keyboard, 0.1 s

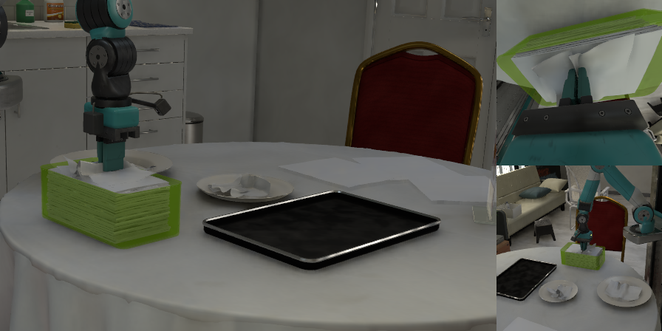R -227 333 1419, 0 100 0, 71 0 -70, 3. Camera 1193, 1 22 97, 100 -4 0

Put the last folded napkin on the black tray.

> d1 r13 x2
